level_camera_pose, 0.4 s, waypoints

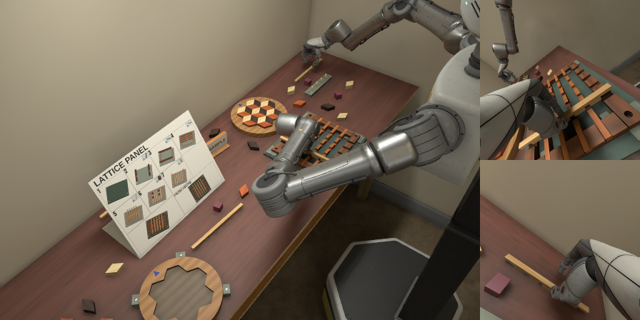R 312 1110 1736, -4 100 3, -78 -5 62, 15, tips 15 28 134, 17 73 135, 7 47 80, -11 44 71. L 231 1114 1144, 4 100 5, -62 6 -79, 0, tips 17 -42 133, 17 -63 135, 7 -48 68, -11 -47 60. Base. Camera 1966, -1 71 70, 100 2 0
R578777684496600503422495562015t500500500i500500500m500500500r500500500 L558779536504600505438506421000t500500500i500500500m500500500r500500500 B500500500

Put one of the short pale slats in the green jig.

Rt501500500i500499501r500500499 L557781536504600506439507421000t505460477i509542473
